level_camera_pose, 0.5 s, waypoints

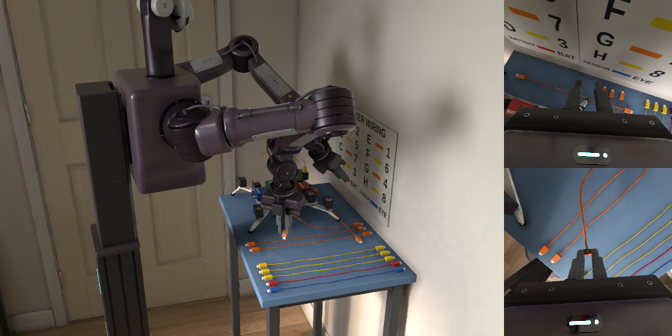R 83 708 1234, 6 99 12, 91 0 -42, 12. L 279 629 1429, 58 76 30, 46 0 -89, 22. Base. Camera 789, -1 38 92, 100 2 0
R521677559506599512591500458012 L570657607558576530546500411022 B500500500

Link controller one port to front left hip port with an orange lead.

R527677552507593537598500480000 L580684596574555538546500411025
